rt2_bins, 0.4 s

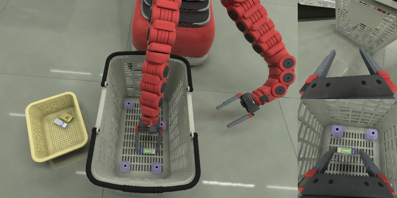R 757 -92 47, 57 1 -82, 3 -100 1, 80. L 611 234 120, 44 -81 -38, -73 -57 37, 80. Camera 966 -121 844, -49 2 -87, -6 100 6

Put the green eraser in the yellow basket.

0 128 128 117 128 128 128 0 128 128 128 128 128 128 0
